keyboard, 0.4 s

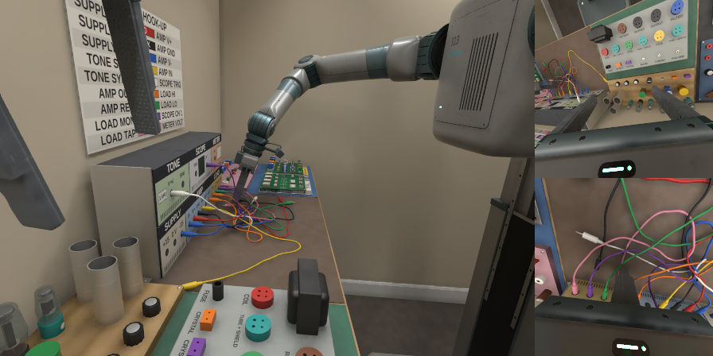R -95 337 891, -31 95 -1, 1 0 -100, 0. L -136 53 237, 0 94 33, -16 33 -93, 128. Base. Camera 367, 1 28 96, 100 -3 0

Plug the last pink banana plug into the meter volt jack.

R> a4 w3
